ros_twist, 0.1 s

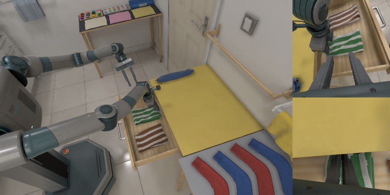R 775 81 667, 31 -6 -95, -22 -97 -1, 6. L 654 221 843, 15 -67 -73, -98 1 -21, 39. Base. Camera 582 -583 1641, 12 63 -77, 95 -29 -9

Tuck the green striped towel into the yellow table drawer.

right_twist: {linear: {x: -0.017, y: 0.001, z: 0.030}, angular: {x: -0.04, y: -0.09, z: 0.09}}
right_gripper: {position: 0.007}
left_twist: {linear: {x: 0.000, y: 0.000, z: 0.000}, angular: {x: 0.00, y: 0.00, z: 0.00}}
left_gripper: {position: 0.039}
cmd_vel: {linear: {x: 0.000, y: 0.000}, angular: {z: 0.00}}
